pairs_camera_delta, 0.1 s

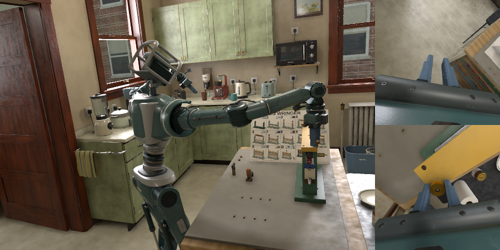R 510 67 1201, 10 97 23, 68 -23 69, 30. L 54 -237 2137, 69 63 35, 30 20 -93, 20. Base. Camera 655, -10 -97 -23

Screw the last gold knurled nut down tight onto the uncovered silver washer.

R: position x=+0 y=+0 z=+0 rotation rx=+2.9 ry=+28.6 rz=+6.8 grip=-9 | base forward=+0 left=+0 turn_left=+0.0
